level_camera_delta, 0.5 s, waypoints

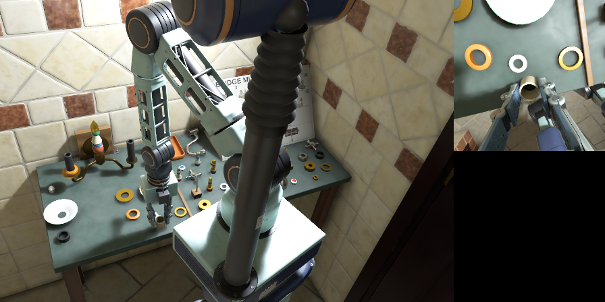R -117 1012 790, 0 100 0, 91 0 42, 31. Base. Camera 1049, 6 67 74, 100 -9 0

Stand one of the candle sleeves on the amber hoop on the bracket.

R452439524500500500495 B500500500
